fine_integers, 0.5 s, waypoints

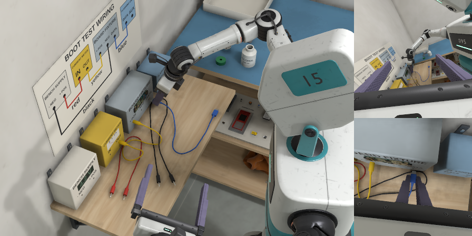R 522 -435 46, 36 -12 -93, -32 -95 0, 16. L 379 145 402, -5 -100 -7, -95 7 -32, 128. Camera 279 835 1427, 9 -65 -75, -99 -12 -1
52238,-43499,4615,29865,-4887,5828,1563,37855,14504,40219,10340,-15197,13639,12800

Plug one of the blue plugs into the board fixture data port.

53326,-43932,4644,29858,-4884,5843,23,37849,14494,40220,10346,-15195,13645,12800
